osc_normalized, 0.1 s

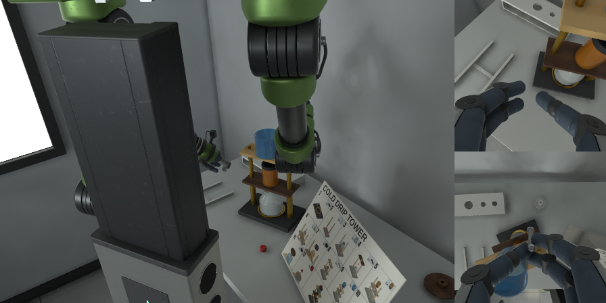R 594 -54 1155, 16 -10 -98, -42 -91 2, 0, tips 0 -6 144, 12 10 146, -12 1 145. L 420 170 971, 58 0 -82, 0 -100 0, 12, tips 0 15 145, 12 -14 146, -12 -14 147. Base. Camera -574 -484 1690, 74 46 -48, 48 -87 -10

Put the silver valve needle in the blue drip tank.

[-0.064, 0.102, 0.081, -0.002, -0.002, -0.017, 1.00, 0.000, 0.000, 0.000, 0.000, 0.000, 0.000, 0.000, 0.000, 0.000, 0.000, 0.000, 0.000, 0.000, 0.000, 0.000, 0.80, 0.000, 0.000, 0.000, 0.000, 0.000, 0.000, 0.000, 0.000, 0.000, 0.000, 0.000, 0.000]
